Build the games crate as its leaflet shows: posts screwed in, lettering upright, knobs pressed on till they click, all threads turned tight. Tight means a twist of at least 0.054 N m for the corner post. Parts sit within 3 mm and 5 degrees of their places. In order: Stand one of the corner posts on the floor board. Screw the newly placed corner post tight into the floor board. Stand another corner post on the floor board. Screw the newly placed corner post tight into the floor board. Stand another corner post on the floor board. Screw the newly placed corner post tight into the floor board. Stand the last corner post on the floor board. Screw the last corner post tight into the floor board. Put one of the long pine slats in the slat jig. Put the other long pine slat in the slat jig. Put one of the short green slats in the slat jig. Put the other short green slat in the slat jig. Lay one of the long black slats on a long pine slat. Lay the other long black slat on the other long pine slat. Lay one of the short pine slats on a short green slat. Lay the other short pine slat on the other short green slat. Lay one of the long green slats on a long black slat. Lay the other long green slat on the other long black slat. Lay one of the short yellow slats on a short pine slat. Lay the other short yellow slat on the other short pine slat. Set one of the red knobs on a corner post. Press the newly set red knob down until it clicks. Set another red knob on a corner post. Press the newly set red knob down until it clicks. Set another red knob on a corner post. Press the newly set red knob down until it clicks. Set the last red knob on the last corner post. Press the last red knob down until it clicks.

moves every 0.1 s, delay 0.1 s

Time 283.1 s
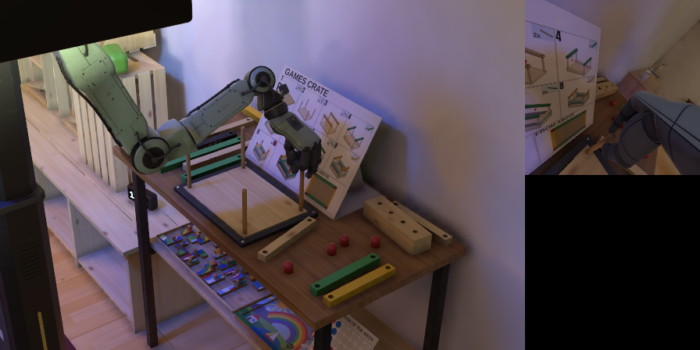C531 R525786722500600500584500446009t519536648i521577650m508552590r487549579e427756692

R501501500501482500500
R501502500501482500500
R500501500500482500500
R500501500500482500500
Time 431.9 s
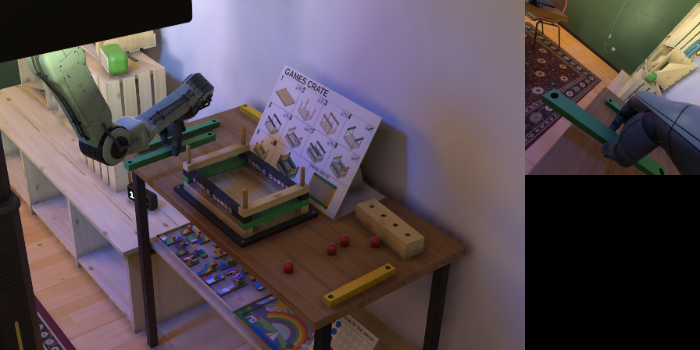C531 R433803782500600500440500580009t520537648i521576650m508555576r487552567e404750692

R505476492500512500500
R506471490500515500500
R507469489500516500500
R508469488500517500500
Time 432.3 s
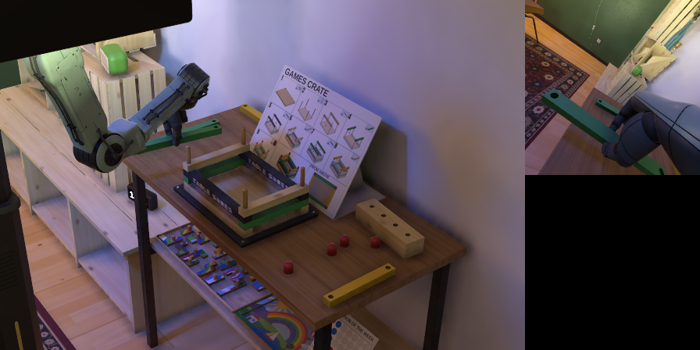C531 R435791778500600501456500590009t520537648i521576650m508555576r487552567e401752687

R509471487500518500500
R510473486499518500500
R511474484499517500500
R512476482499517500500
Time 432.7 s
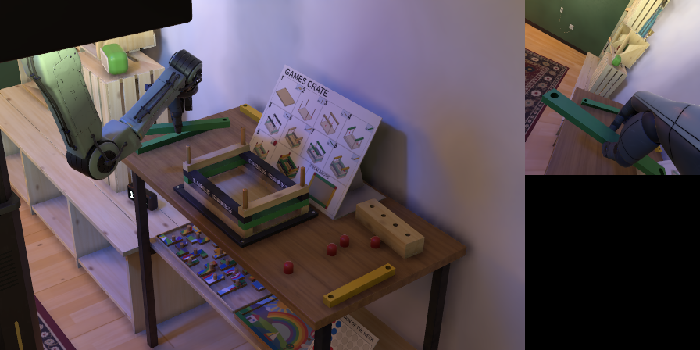C531 R439778772500600501483499598009t520537648i521576650m508555576r487552567e398753682

R513479481500518500500
R514481480500518500500
R515485477499517500500
R517489476499517500500
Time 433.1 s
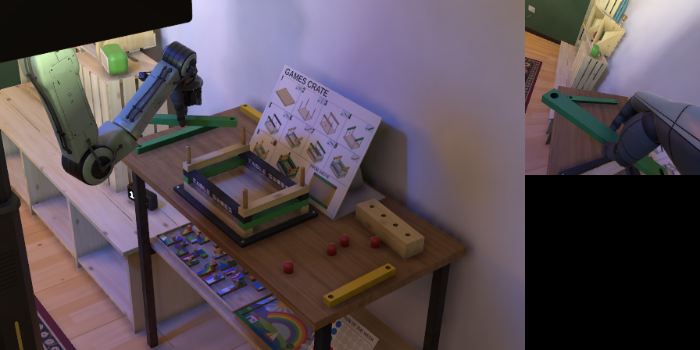C531 R445769763500600501510499599009t520537648i521576650m508555576r487552567e396754678

R517494475499517500500
R517497474499517500500
R518501473500518500500
R519504472500518500500
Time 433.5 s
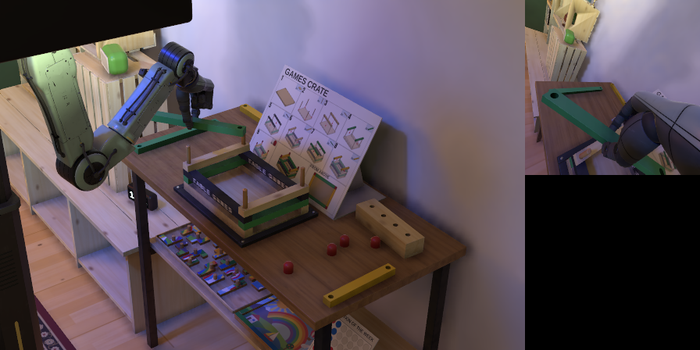C531 R453765752500600501536500593009t520537648i521576650m508555576r487552567e393755673

R519506473499517499500
R518509473499517499500
R518511473499518500500
R519512472499518500500
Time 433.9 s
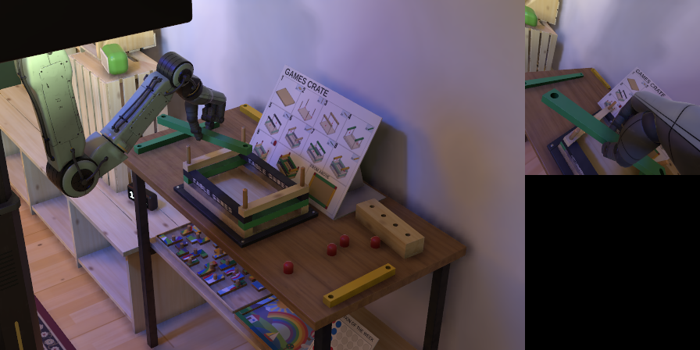C531 R461768739500600501560500580009t520537648i521576650m508555576r487552567e389756668

R519512472499516499500
R518511474499515499500
R514509480499512499500
R509506486500508499500
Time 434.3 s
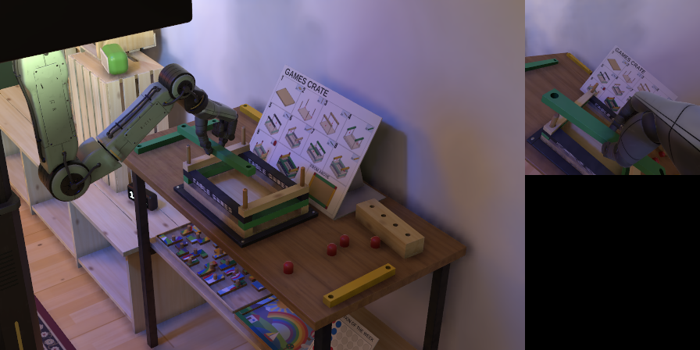C531 R469772727500600500578500563009t520537648i521576650m508555576r487552567e384757664

R505503493500504500500
hold
hold
R500501500499500499500
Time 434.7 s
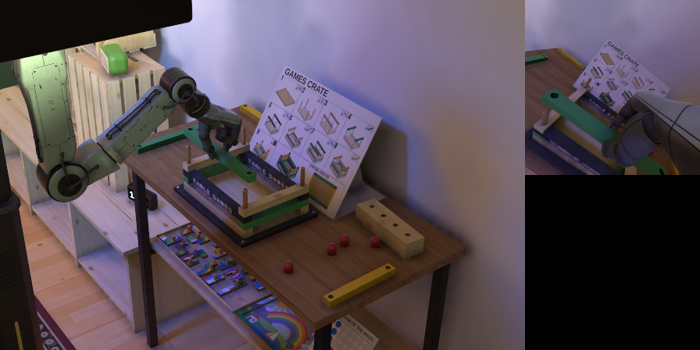C531 R470773725500600501581500559009t520537648i521576650m508555576r487552567e383757663

hold
hold
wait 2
R500502501
R501502501
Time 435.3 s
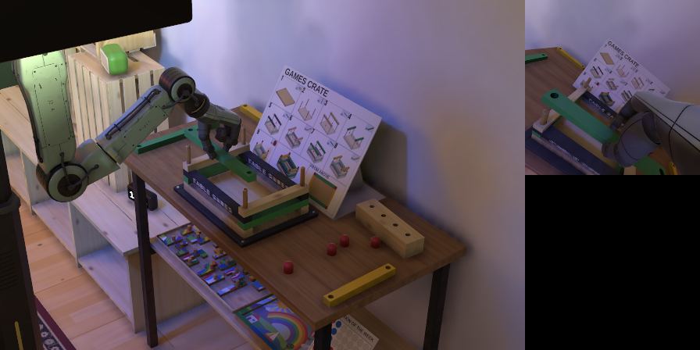C531 R471773725501600500581500559009t520537648i521576650m508555576r487552567e383757663

hold
hold
hold
R495505496
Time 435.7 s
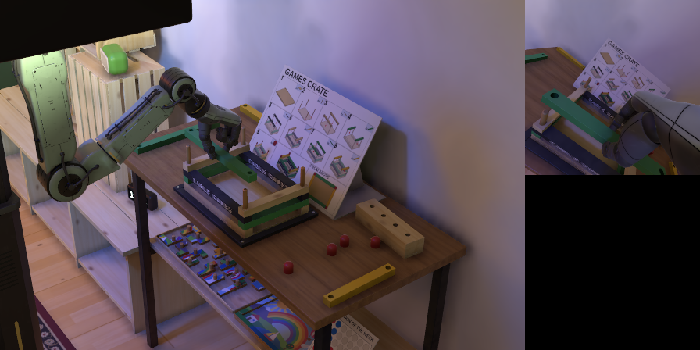C531 R471774725501600500581500559009t520537648i521576650m508555576r487552567e383757663

R492510493501501499500
R493513494t505522493i503478493
R495513497
R498512499
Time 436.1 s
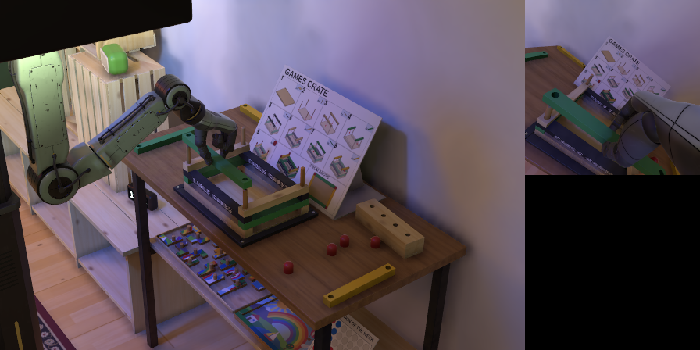C531 R468778723501600501581499558009t521537649i521576650m508555575r487552567e379756661

R500510500
hold
Rt502523492
hold
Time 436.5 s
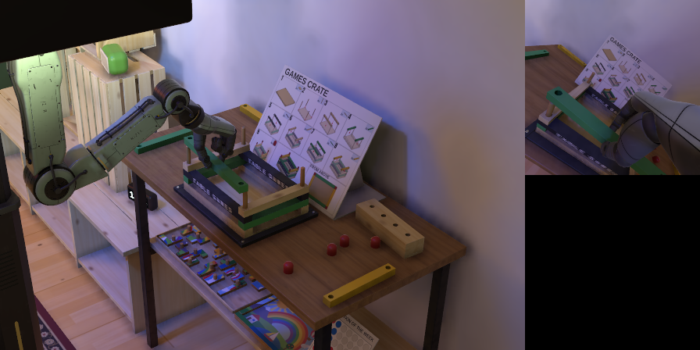C531 R468779723502600501581498558009t522537649i521576650m508555575r487552567e377756659

hold
R500502500
R501498500
R502494501
R504491503t501522493i503478492
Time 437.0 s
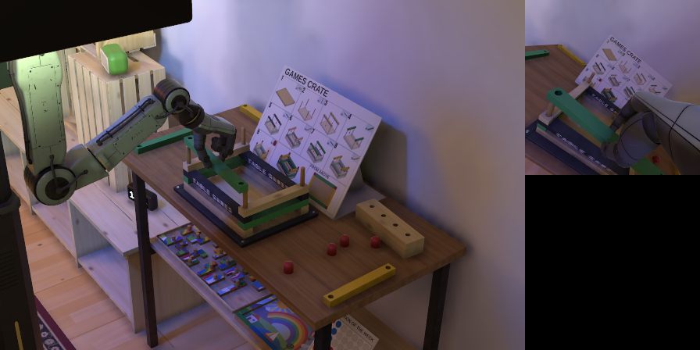C531 R468779723501600500581499558009t522537648i521576650m508555575r487552567e377756660

R506491505499500501500
R507492506499499502500
R505496504
hold
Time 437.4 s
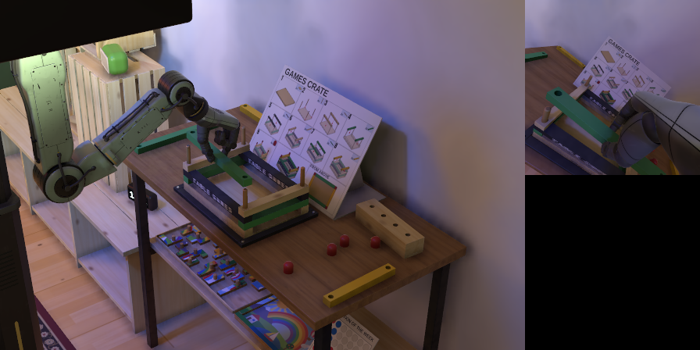C531 R470775724500600500581500558009t521537648i521576650m508554575r487552567e383757663

hold
hold
hold
R497503497500498499500
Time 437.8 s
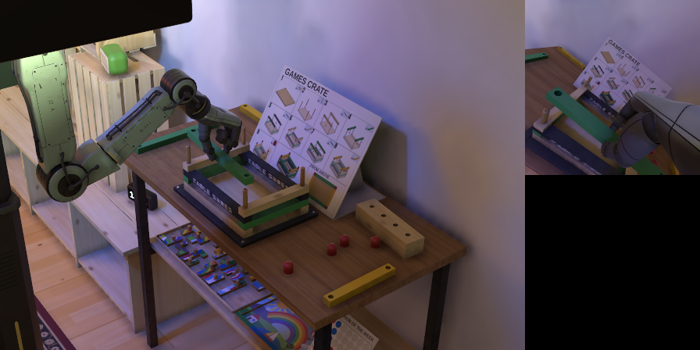C531 R471775725500600500581500559009t521537648i521576650m508554575r487552567e383757663

R494505495500497498500
R493508495500497498500
R495509496501497499500
R498507498
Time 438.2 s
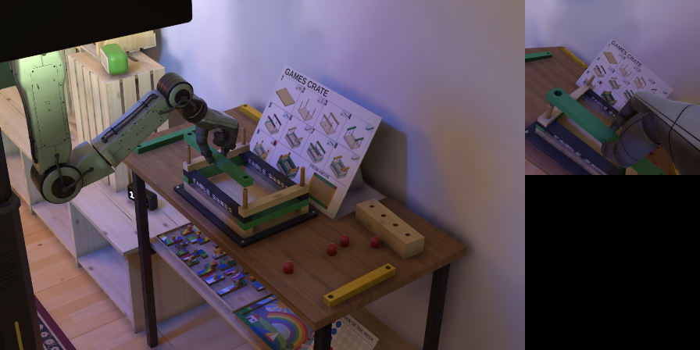C531 R469776723502600500579499561009t521537648i521576650m508554575r487552567e380757661

hold
R500501500
Rt501522493i504477492
hold
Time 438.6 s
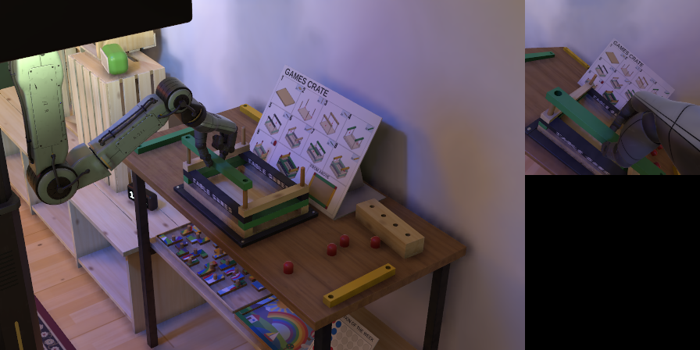C531 R468778723502600500578498563009t521537648i521576650m508554575r487552567e378756660

hold
R500502500
R500503501
R500504501
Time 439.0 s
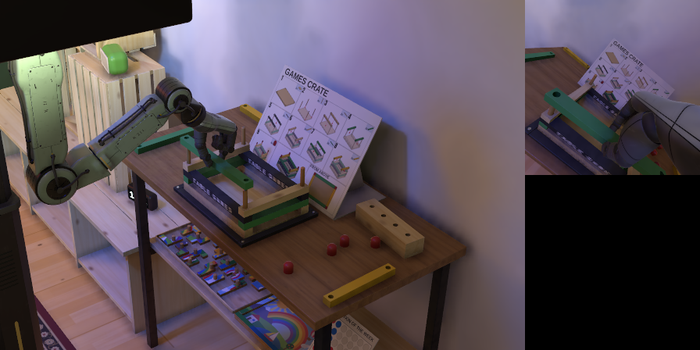C531 R468778722502600500578498563009t520537648i521576650m508554575r487552567e378756660

R500504500
R500506499
R500507500
R499506500
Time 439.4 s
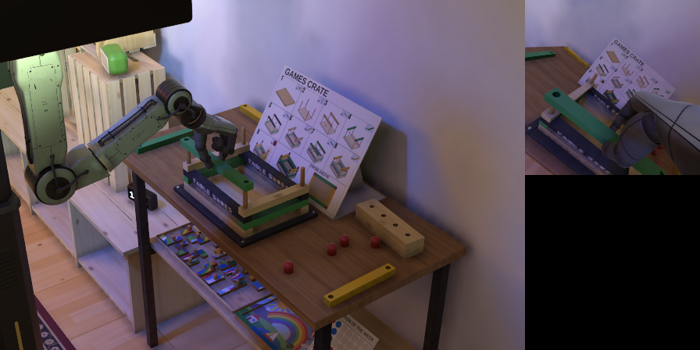C531 R468779723502600501578498563009t520537648i521576650m508554575r487552567e378756660

hold
R500506500
hold
R500505500
R500502500
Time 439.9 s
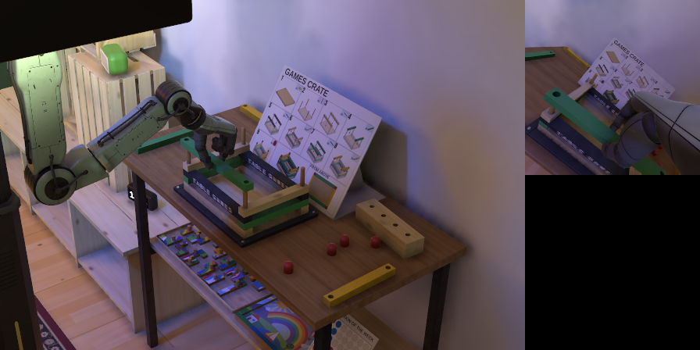C531 R468779723502600501578498563009t520537648i521576650m508554575r487552567e377756660

R500498500
R502495501499501501500
R504492503499502501500
R505493505499503502500
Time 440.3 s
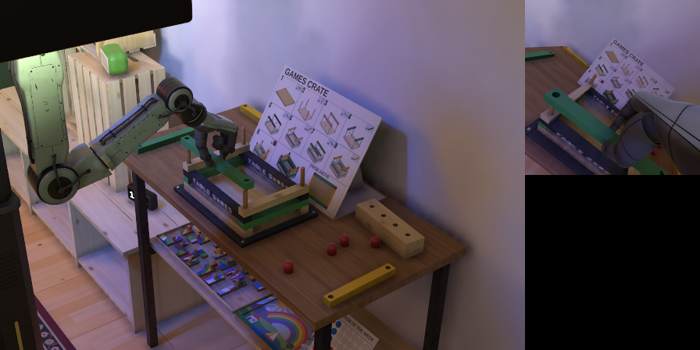C531 R469778723501600500579499562009t520537648i521576650m508554575r487552567e379757660

R506496505499504502500
R505498504
R502500501500501501500
Rt501522493
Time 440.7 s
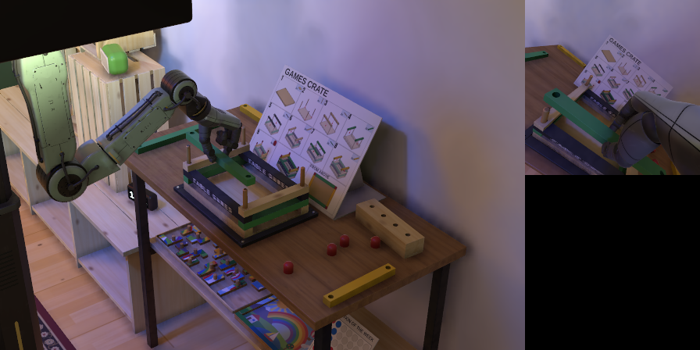C531 R471776725499600499581501559009t520537648i521576650m508554575r487552567e383757663

hold
R500499500
R499492500500499500500
R496483499500497500500
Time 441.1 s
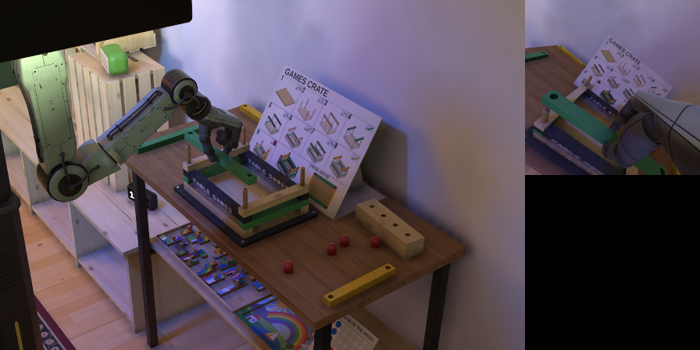C531 R470775725499600499581502558009t519537648i521576650m508554575r487552567e384757663

R486484498500491500500
R476489499500485500500
R472492504500482500500
R473494511500481500500
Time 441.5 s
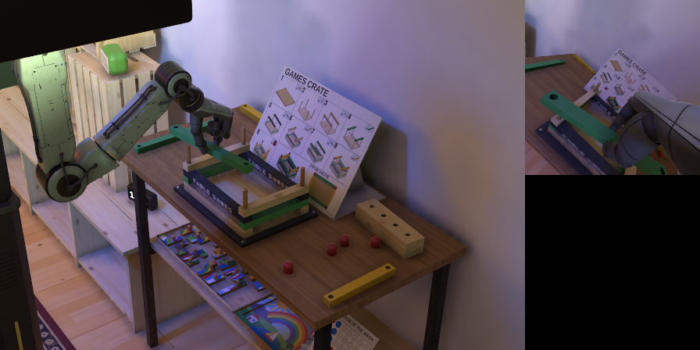C531 R463768724500600499570501571009t519537648i521576650m508554575r487552567e383757663

R476497517500481500500
R478499520500481501500
R480500522500481501500
R482502523500481501500
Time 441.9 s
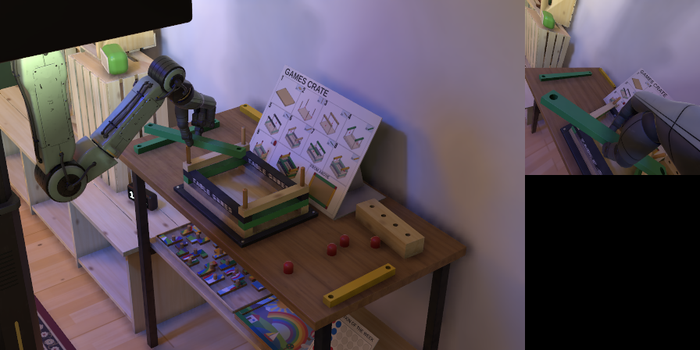C531 R453766732500600498547501588009t519537648i521576650m508554575r487552567e383757663

R484503524501481501500
R486504524501481501500
R488507525501481500500
R490508526501481500500
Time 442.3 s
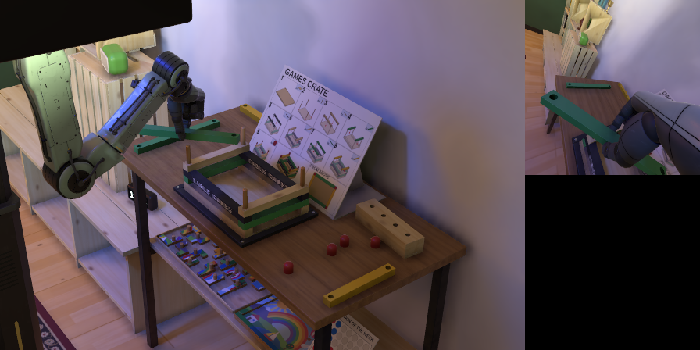C531 R446768742501600499520501598009t519537648i521576650m508554575r487552567e387756666

R491509526500481501500
R493511525500481501500
R495513525501481500500
R496513525501481500500
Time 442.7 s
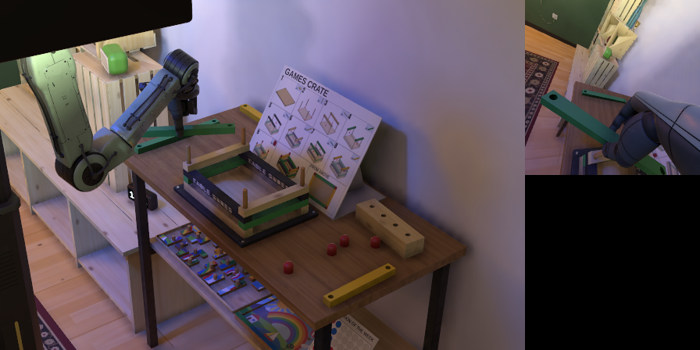C531 R443772753501600499491502600009t519537648i521576650m508554575r487552567e393755672

R497515525501481501500
R500517525501481501500
R502518525501481500500
R503519525501482500500
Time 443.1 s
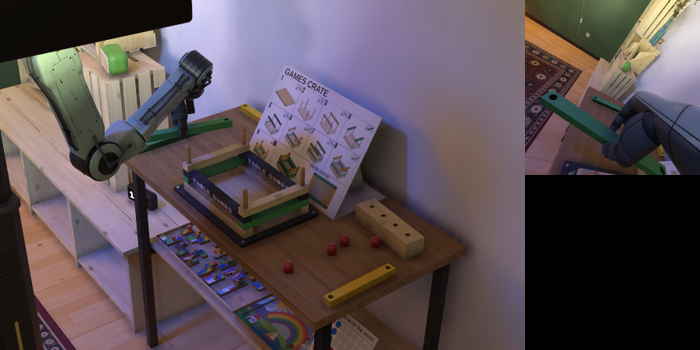C531 R442779765501600499462501593009t519537648i521576650m508554575r487552567e400753681

R505523525501484500500
R507526526501486500500
R511532529501491500500
R515536530
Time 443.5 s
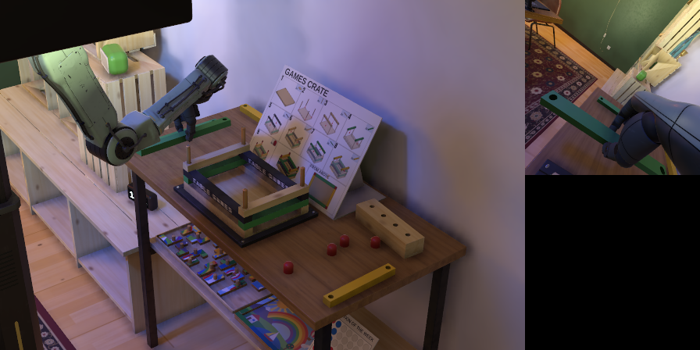C531 R444789776500600500441500581009t519537648i521576650m508554575r487552567e408749691

R516536527t504522493
R516534523
R515529519
R512523514
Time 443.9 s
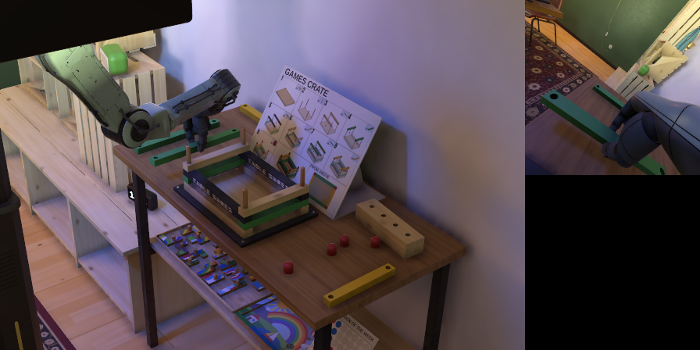C531 R451805788500600500440500580009t519537648i521576650m508554575r487552567e416743701

R508515508
hold
R501501500500501499500
hold
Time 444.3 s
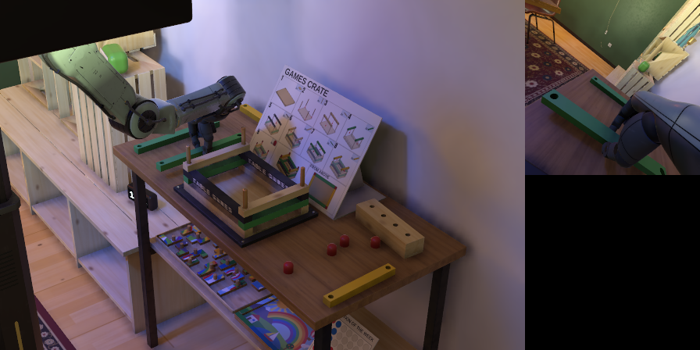C531 R454809791500600500441500581009t519537648i521576650m508554575r487552567e420739706

hold
R501507500
R501513500
R501514500
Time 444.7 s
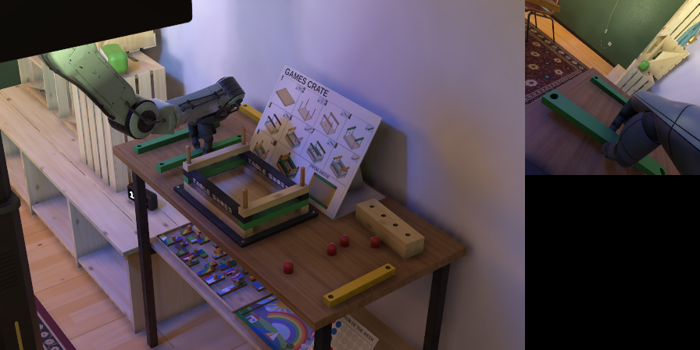C531 R454811791501600500441500581009t519537648i521576650m508554575r487552567e420739706

R500512500
R500510500
R500508500
hold
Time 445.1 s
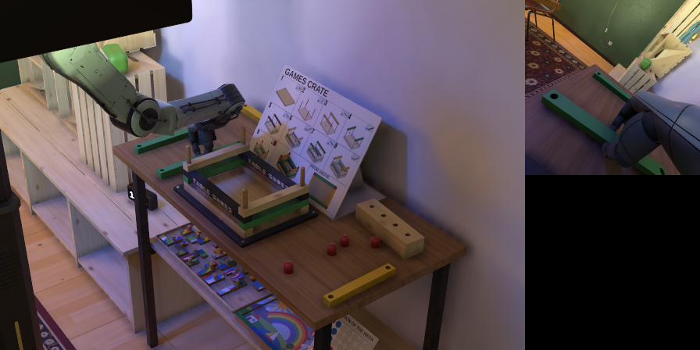C531 R454816790501600500441500581009t519537648i521576650m508554575r487552567e421738707

hold
R500501500
hold
Rt503517495i503483494
Rt501506499i501494499
Rt500499500i499500500
